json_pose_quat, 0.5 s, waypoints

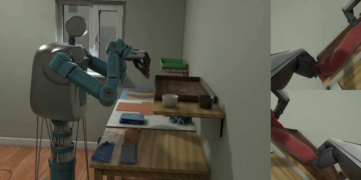R 505 -106 431, 48 3 -88, 87 5 48, 0, tips 15 37 125, 21 49 125, 7 48 126. L 508 100 431, 48 -4 -88, -87 8 -48, 0, tips 15 -38 125, 22 -50 126, 3 -48 124. Base. Camera 524 -1958 710, -4 98 -21, 100 5 4
{"right": {"position": [0.505, -0.106, 0.431], "rotation": [0.171, 0.667, 0.703, 0.181], "gripper": 0.000, "thumb": [0.015, 0.037, 0.125], "index": [0.021, 0.049, 0.125], "middle": [0.007, 0.048, 0.126]}, "left": {"position": [0.508, 0.100, 0.431], "rotation": [0.169, -0.655, 0.713, -0.181], "gripper": 0.000, "thumb": [0.015, -0.038, 0.125], "index": [0.022, -0.050, 0.126], "middle": [0.003, -0.048, 0.124]}, "base": [0.000, 0.000, 0.000]}

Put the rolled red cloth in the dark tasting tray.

{"right": {"position": [0.610, -0.118, 0.466], "rotation": [0.199, 0.659, 0.693, 0.212], "thumb": [0.018, 0.066, 0.113], "index": [0.019, 0.031, 0.117], "middle": [0.005, 0.039, 0.121]}, "left": {"position": [0.612, 0.087, 0.467], "rotation": [0.201, -0.645, 0.705, -0.216], "thumb": [0.018, -0.068, 0.112], "index": [0.019, -0.031, 0.116], "middle": [0.004, -0.042, 0.121]}}
